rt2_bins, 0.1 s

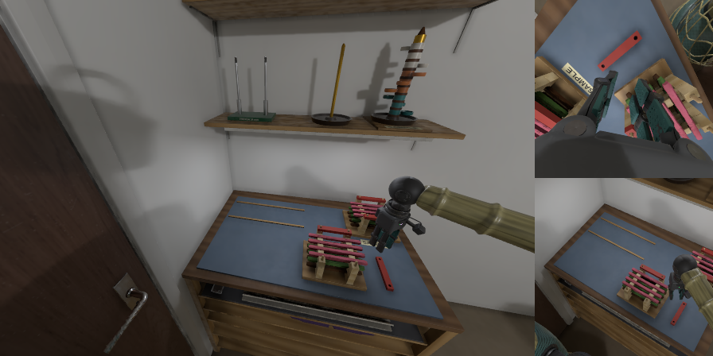R 535 -472 159, 0 0 -100, -30 96 0, 32. Base. Camera 140 -11 694, 86 -9 -51, -11 -99 0

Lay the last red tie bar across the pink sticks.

0 123 121 121 128 128 114 183 128 128 128
